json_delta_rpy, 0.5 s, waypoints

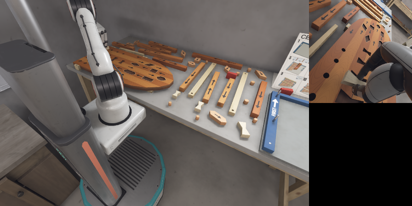R 407 448 953, 0 0 -100, 0 -100 0, 2, tips 21 51 177, 22 84 178, 9 64 89, -14 60 80, -31 60 72. Base. Camera -265 -478 1409, 59 42 -69, 57 -82 -1

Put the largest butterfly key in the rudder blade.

{"arm": {"position": {"x": -15.8, "y": 39.5, "z": -15.8}, "rotation": {"roll": 0.4, "pitch": 0.0, "yaw": 1.6}, "grip": 0.00, "thumb": {"thumb_x": 1.8, "thumb_y": 13.8, "thumb_z": -4.0}, "index": {"index_x": 2.0, "index_y": -12.5, "index_z": -4.3}, "middle": {"middle_x": -0.1, "middle_y": 0.0, "middle_z": -0.2}, "ring": {"ring_x": -0.2, "ring_y": 0.3, "ring_z": -0.4}, "little": {"little_x": 0.9, "little_y": -0.8, "little_z": 0.0}}}
